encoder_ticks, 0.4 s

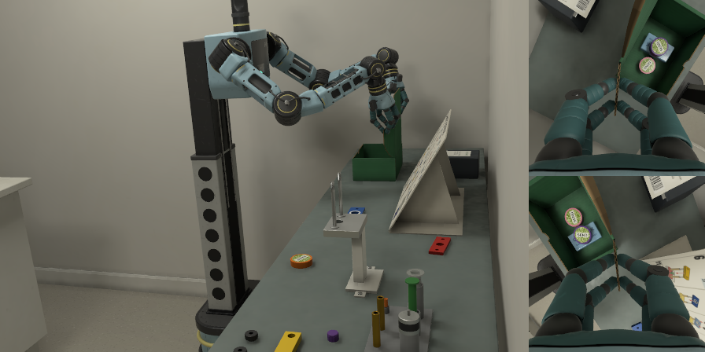R joints 46 14 -31 80 43 -98 62, 578 -98 201, 16 27 -95, 87 -50 1, 0, tips 18 -8 131, 19 6 131, -19 9 131, -19 -5 130. L joints 43 22 -21 79 49 -98 47, 587 189 201, 17 -33 -93, -90 -45 0, 0, tips 18 8 131, 19 -6 131, -19 -8 131, -19 6 130. Torso joints 790. Base. Camera 779 -2093 610, -30 92 -27, 95 29 -8
2571,2204,1696,2961,2538,938,2753,0,18,-8,131,19,6,131,-19,9,131,-19,-5,130,2536,2298,1807,2952,2604,936,2585,0,18,8,131,19,-6,131,-19,-8,131,-19,6,130,790,0,0,2048

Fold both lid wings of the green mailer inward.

2516,2184,1691,3061,2427,924,3038,0,18,2,127,19,-4,126,-19,-6,125,-19,3,126,2457,2281,1821,3092,2493,938,2873,0,18,-1,127,19,6,125,-19,8,124,-19,-3,126,790,0,0,2048
